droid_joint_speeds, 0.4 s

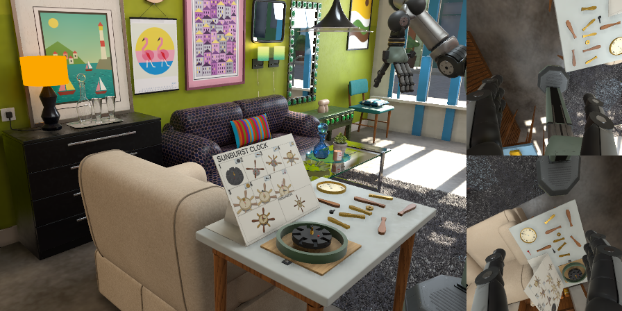R joints 153 38 -130 118 -72 43 69, 439 -205 445, 0 0 -100, 0 100 0, 126, tips 0 -75 145, 23 74 147, 0 74 147, -23 74 147. L joints 157 25 -128 107 -74 55 -111, 449 188 511, 0 1 -100, 0 -100 -1, 126, tips 0 76 145, 23 -74 147, 0 -74 147, -23 -74 147. Torso joints 805. Base. Camera 1693 924 640, -44 -85 -29, -89 45 1

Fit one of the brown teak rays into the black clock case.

[-0.08, -0.12, 0.01, -0.12, 0.02, 0.02, -0.01, 0.00, 0.000, 0.000, 0.000, 0.000, 0.000, 0.000, 0.000, 0.000, 0.000, 0.000, 0.000, 0.000, -0.04, 0.00, -0.09, -0.08, 0.00, -0.01, -0.12, 0.00, 0.000, 0.000, 0.000, 0.000, 0.000, 0.000, 0.000, 0.000, 0.000, 0.000, 0.000, 0.000, 0.000, -0.048, 0.218, -0.247]
